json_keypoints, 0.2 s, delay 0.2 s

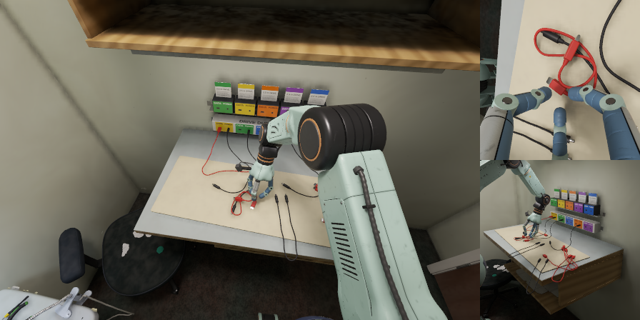R 448 214 871, -40 12 -91, 87 -26 -41, 26, tips 0 -21 147, 18 11 147, -18 10 147. Base. Head 8 50. Camera 46 221 1555, 64 9 -76, 14 -99 0
{"arm": {"points": [495.9, 200.1, 980.4, 428.0, 220.3, 880.8, 468.3, 208.2, 861.6], "thumb": [0.0, -21.2, 146.8], "index": [18.1, 10.7, 146.5], "middle": [-18.3, 10.5, 146.8]}, "base": [0.0, 0.0, 0.000], "head": [0.141, 0.871]}

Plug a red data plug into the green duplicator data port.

{"arm": {"points": [484.2, 203.2, 957.7, 404.8, 226.8, 867.8, 442.7, 215.4, 843.3], "thumb": [0.0, -21.2, 147.0], "index": [18.6, 10.9, 146.7], "middle": [-18.6, 10.6, 146.9]}}
